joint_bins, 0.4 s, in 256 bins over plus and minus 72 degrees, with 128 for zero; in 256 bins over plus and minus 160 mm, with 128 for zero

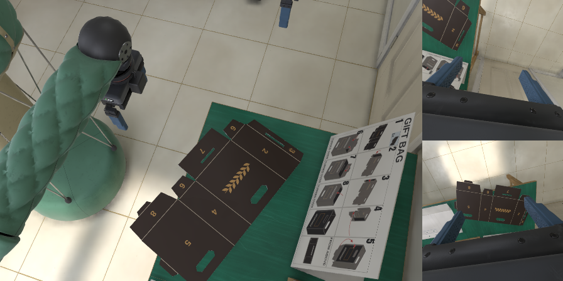R joints 98 43 -83 121 -79 96 -100, 633 -105 1204, -1 2 -100, 2 100 2, 110. L joints 97 39 -87 83 94 -98 43, 907 244 1202, 1 0 -100, 0 100 0, 105. Torso joints 741. Base. Camera 946 -469 1969, -15 38 -91, 96 27 -4

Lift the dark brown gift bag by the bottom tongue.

115 138 135 129 135 103 142 138 127 132 125 142 115 135 125 139 128 128 128 128
